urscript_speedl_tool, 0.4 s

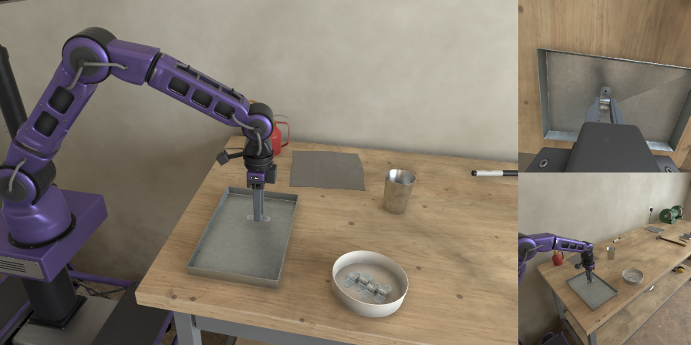R -1 605 796, 1 100 0, -18 0 -98, 17. Camera 652, 0 52 85, 100 0 0

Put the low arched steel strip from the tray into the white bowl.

speedl(in_tool([0.154, 0.071, -0.125, 0.02, 0.38, 0.49]), a=5)
rq_move(255)
